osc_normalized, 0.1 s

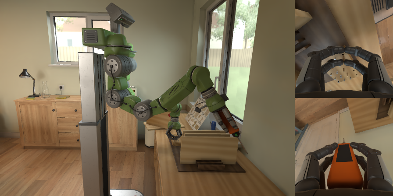R 582 -420 1106, 54 -19 -82, 34 94 0, 28, tips 18 -21 144, 18 23 145, -18 27 146, -18 -24 145. L 438 102 798, 2 4 -100, -87 49 0, 0, tips 19 7 130, 18 -6 130, -18 -8 131, -18 8 131. Base. Camera 235 -1094 1362, 0 98 -20, 100 0 1

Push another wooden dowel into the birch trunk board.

[0.000, 0.000, 0.000, 0.000, 0.000, 0.000, 0.78, 0.000, 0.000, 0.000, 0.000, 0.000, 0.000, 0.000, 0.000, 0.000, 0.000, 0.000, 0.000, 0.003, 0.001, 0.111, 0.000, 0.000, 0.000, 1.00, 0.000, 0.000, 0.000, 0.000, 0.000, 0.000, 0.000, 0.000, 0.000, 0.000, 0.000, 0.000, 0.000, 0.000, 0.000]
